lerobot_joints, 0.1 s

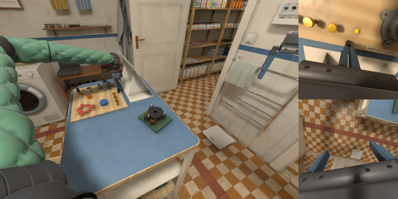R joints 111 51 -81 119 -66 105 -93, 598 -188 1215, 0 0 -100, 24 97 0, 110. L joints -51 115 36 94 104 -72 -22, 753 610 916, 0 1 -100, 65 76 0, 5. Torso joints 597. Base. Head 26 36. Camera 141 41 1372, 73 35 -59, 44 -90 0
{"right_j1.pos": 110.9, "right_j2.pos": 50.6, "right_j3.pos": -80.8, "right_j4.pos": 119.3, "right_j5.pos": -65.6, "right_j6.pos": 104.9, "right_j7.pos": -93.0, "right_grip.pos": 100, "left_j1.pos": -51.3, "left_j2.pos": 114.5, "left_j3.pos": 36.4, "left_j4.pos": 93.7, "left_j5.pos": 104.1, "left_j6.pos": -72.0, "left_j7.pos": -21.5, "left_grip.pos": 4, "t1.pos": 597.3, "forward.pos": 0.0, "left.pos": 0.0, "turn_left.pos": 0.0, "pan.pos": 25.9, "tilt.pos": 35.6}

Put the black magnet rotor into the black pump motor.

{"right_j1.pos": 110.9, "right_j2.pos": 50.7, "right_j3.pos": -80.8, "right_j4.pos": 119.4, "right_j5.pos": -65.6, "right_j6.pos": 104.9, "right_j7.pos": -93.0, "right_grip.pos": 100, "left_j1.pos": -48.7, "left_j2.pos": 113.8, "left_j3.pos": 36.3, "left_j4.pos": 94.9, "left_j5.pos": 104.2, "left_j6.pos": -74.2, "left_j7.pos": -21.0, "left_grip.pos": 0, "t1.pos": 597.4, "forward.pos": 0.0, "left.pos": 0.0, "turn_left.pos": 0.0, "pan.pos": 25.9, "tilt.pos": 35.6}
